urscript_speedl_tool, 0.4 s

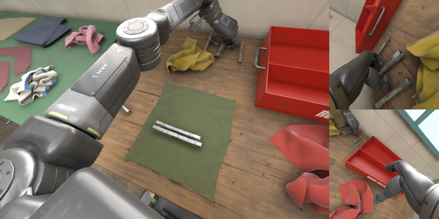R 365 188 116, 0 100 0, 40 0 92, 96, tips 15 -12 123, 21 106 124, 4 106 125, -13 107 122, -28 104 102. L 205 395 535, 14 96 24, -86 0 50, 18, tips 17 -24 106, 17 -70 107, 6 -43 74, -10 -40 66, -21 -39 60. Base. Head 30 47. Camera 1192, -10 85 51, 99 12 0

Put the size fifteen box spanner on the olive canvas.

speedl(in_tool([0.000, 0.000, 0.000, 0.00, 0.00, 0.00]), a=5) # right
rq_move(0) # right
set_thumb([0.000, 0.000, 0.000]) # right
set_index([0.000, 0.000, 0.000]) # right
set_middle([0.000, 0.000, 0.000]) # right
set_ring([0.000, 0.000, 0.000]) # right
set_little([0.000, 0.000, 0.000]) # right
speedl(in_tool([0.000, 0.000, 0.000, 0.00, 0.00, 0.00]), a=5) # left
rq_move(226) # left
set_thumb([0.000, -0.013, 0.000]) # left
set_index([0.000, 0.011, 0.002]) # left
set_middle([0.000, 0.000, 0.000]) # left
set_ring([0.000, 0.000, 0.000]) # left
set_little([0.000, 0.000, 0.000]) # left
set_base([0.000, 0.000, 0.000])
set_head([0.00, 0.00])
